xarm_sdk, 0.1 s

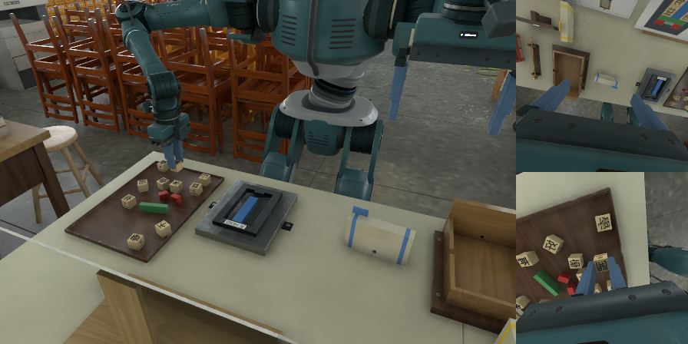R 334 -305 57, 0 0 -100, -100 4 0, 23. L 481 281 347, 0 0 -100, 0 -100 0, 110. Base. Camera 967 240 538, -76 -36 -54, -42 91 -2
right.set_servo_cartesian([333.7, -305.4, 57.4, 179.9, 0.0, -92.0])
right.set_gripper_position(177)
left.set_servo_cartesian([481.4, 281.5, 346.6, 180.0, 0.0, 0.0])
left.set_gripper_position(850)
base.move(0.0, 0.0, 0.0)

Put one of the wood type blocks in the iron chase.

right.set_servo_cartesian([345.1, -275.8, 81.4, 179.9, 0.0, -101.0])
right.set_gripper_position(100)
left.set_servo_cartesian([481.6, 281.6, 346.5, 180.0, 0.0, 0.0])
